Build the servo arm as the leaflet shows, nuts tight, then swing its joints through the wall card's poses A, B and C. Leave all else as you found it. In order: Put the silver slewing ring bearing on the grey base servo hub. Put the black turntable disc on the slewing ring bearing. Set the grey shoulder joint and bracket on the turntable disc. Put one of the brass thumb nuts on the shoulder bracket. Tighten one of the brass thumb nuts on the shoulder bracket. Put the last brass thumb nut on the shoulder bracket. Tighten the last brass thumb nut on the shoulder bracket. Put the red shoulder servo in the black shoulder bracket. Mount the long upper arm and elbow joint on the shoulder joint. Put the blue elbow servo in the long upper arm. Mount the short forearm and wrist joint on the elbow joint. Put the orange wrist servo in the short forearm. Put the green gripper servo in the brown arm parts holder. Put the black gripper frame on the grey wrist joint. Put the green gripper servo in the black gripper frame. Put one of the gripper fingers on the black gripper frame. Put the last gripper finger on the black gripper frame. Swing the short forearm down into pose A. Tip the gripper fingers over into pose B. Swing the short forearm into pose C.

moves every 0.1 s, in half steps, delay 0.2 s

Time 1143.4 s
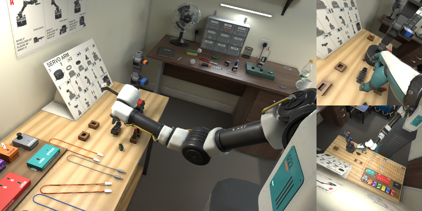C532 R481659466470595508523499597060t515496624i515598625m506544574r490540566l479539560e556622391

R500522498
R500506498
hold
hold
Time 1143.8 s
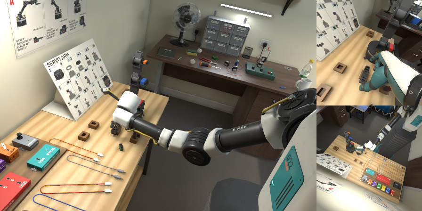C532 R481665467467594508526501596060t515496624i515598625m506544574r490540566l479539560e556622391

R502508499502500500500
R504520501
R504532501502500500500
R502532500
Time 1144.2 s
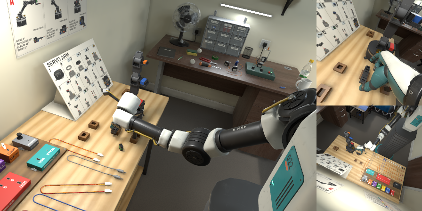C532 R481669467467594509526500597060t515496624i515598625m506544574r490540566l479539560e556622391

R502530499
R502524499
R502512499
hold
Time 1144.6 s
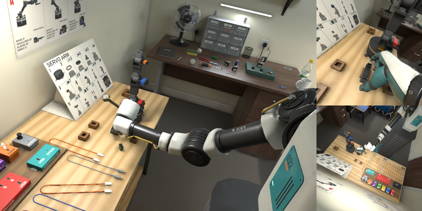C532 R481675467467594509526500597060t515496624i515598625m506544574r490540566l479539560e555622390

hold
Rt500508500i500492500
Rt500514500i500486500
Rt500513500i500487500
Rt500513500i500487500
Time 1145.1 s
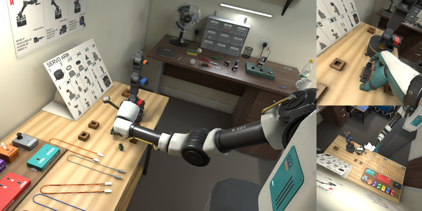C532 R481675467467594509526500597049t515503624i515590625m506544574r490540566l479539560e555622390

Rt500507500i501492500r500500499
Rt501520499i502480499m500500497r500500497l500500498
Rt502532496i503468496
Rt502535495i503466495m500500497r500500497l501500497
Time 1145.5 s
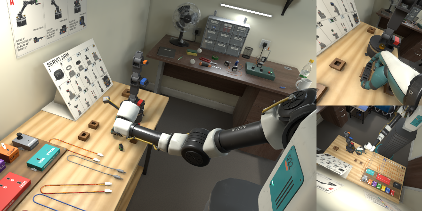C532 R481675467467594509526500597044t515506624i515587625m506544573r490540565l479539559e555622390

Rt502536494i503465494m500500497r500500497
Rm500500497r500500497l501501497
Ri503465493m500500497r500500497
Rm500500497r500500497l500500498
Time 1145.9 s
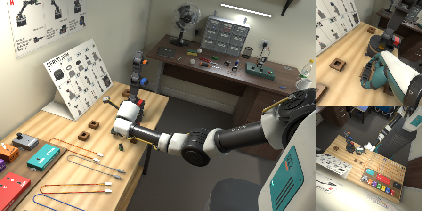C532 R481675467467594509526500597043t515507624i515586625m506544569r490540562l479539556e555622390

Rm500500497r500500497l500500498
hold
R501488496t503536493m500500497r499501498l500501498
R500474498
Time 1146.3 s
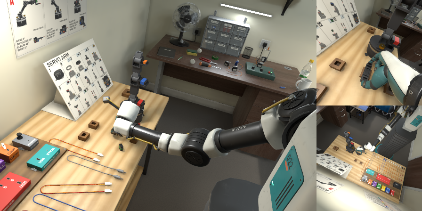C532 R481675467467594509526500597043t515507624i515586625m506544566r491540558l479540553e555622390

R500460500
R501452502t503536494m500501499r500501499l500501499
R502438509
R500420518
